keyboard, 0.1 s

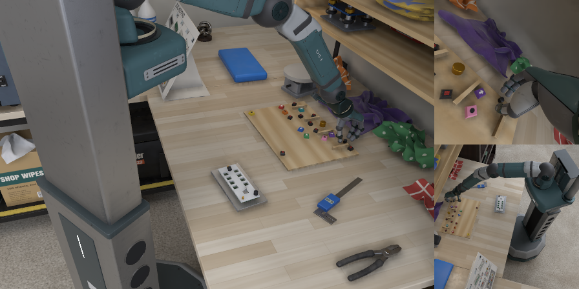R 442 733 1044, 0 100 0, 92 1 39, 27, tips 15 26 124, 24 68 125, 7 68 125. Base. Camera 761, 1 59 81, 100 -2 0

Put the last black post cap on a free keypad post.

-
